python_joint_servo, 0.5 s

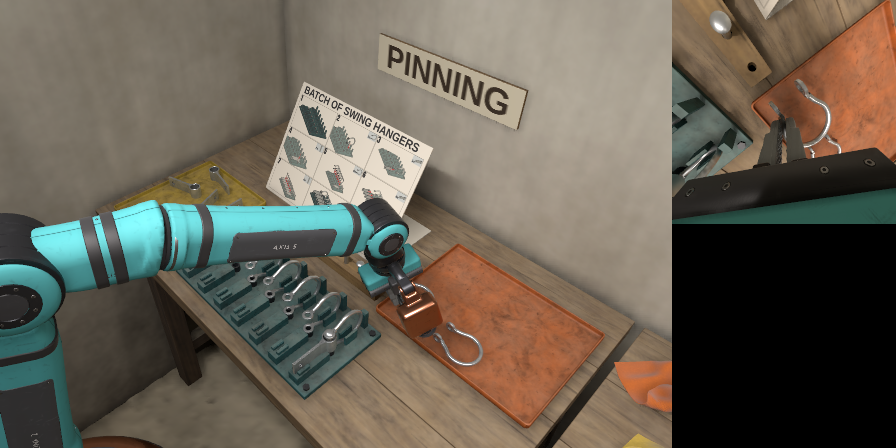R joints 7 7 103 1 54 95, 768 -81 67, 28 -2 -96, 94 -21 28, 8. Base. Camera 258 -609 900, 42 62 -66, 83 -56 0
arm.servo_j([0.119, 0.117, 1.795, 0.022, 0.942, 1.655])
arm.gripper.move(0.008)
base.move(0.000, 0.000, 0.000)

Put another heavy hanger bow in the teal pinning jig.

arm.servo_j([0.089, 0.080, 1.783, 0.007, 0.988, 1.684])
arm.gripper.move(0.000)
